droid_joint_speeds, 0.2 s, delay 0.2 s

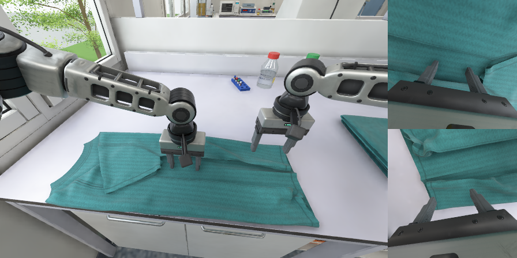R joints 101 44 -103 104 96 -83 57, 438 -181 67, 0 0 -100, -3 100 0, 81. L joints 103 24 -114 107 96 -69 80, 392 62 14, 0 0 -100, 0 100 0, 66. Torso joints 417. Base. Head 6 41. Camera 123 8 398, 75 7 -66, 10 -100 0

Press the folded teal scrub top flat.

[-0.07, -0.10, -0.02, -0.27, -0.01, 0.04, -0.13, 0.22, 0.00, 0.00, 0.00, 0.00, 0.00, 0.00, 0.00, 0.40, -0.002, 0.000, 0.000, 0.00, 0.00, 0.00]
